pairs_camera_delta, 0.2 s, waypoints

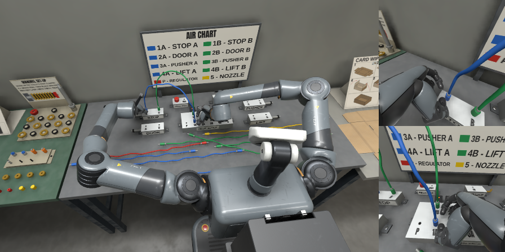R 43 -34 1056, -52 53 67, 17 -71 69, 10, tips 17 28 108, 26 65 109, 6 44 72, -13 41 63. L -254 -90 1108, 48 18 86, 76 39 -51, 10, tips 17 -28 107, 26 -64 108, 6 -44 69, -13 -40 63. Base. Camera 854, -3 -64 -77

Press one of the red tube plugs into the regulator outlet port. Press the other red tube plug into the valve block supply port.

R: position x=+19 y=-12 z=-15 rotation rx=-1.5 ry=-2.4 rz=+1.5 grip=+1 thumb thumb_x=+0 thumb_y=+0 thumb_z=+0 index index_x=+0 index_y=+0 index_z=+0 middle middle_x=+0 middle_y=+0 middle_z=+2 ring ring_x=+0 ring_y=-1 ring_z=+3 | L: position x=-16 y=+0 z=-22 rotation rx=-0.7 ry=+0.1 rz=-0.1 thumb thumb_x=+0 thumb_y=+0 thumb_z=+0 index index_x=+0 index_y=-1 index_z=+0 middle middle_x=+0 middle_y=+0 middle_z=+4 ring ring_x=+0 ring_y=+0 ring_z=+3 | base forward=+0 left=+0 turn_left=+0.0
